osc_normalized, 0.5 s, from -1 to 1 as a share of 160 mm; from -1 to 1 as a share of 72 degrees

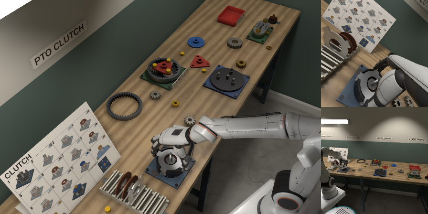R 473 228 60, 0 1 -100, 94 33 1, 126, tips 21 -9 177, 34 138 178, 9 139 178, -15 60 80, -31 60 72. Base. Camera -159 778 1275, 53 -42 -73, -62 -78 0

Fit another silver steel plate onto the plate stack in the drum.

[0.000, -0.002, -0.083, 0.000, 0.000, 0.000, -0.63, 0.000, 0.000, 0.000, 0.000, 0.000, 0.000, 0.000, 0.000, 0.000, 0.000, 0.000, 0.000, 0.000, 0.000, 0.000, 0.000, 0.000, 0.000]
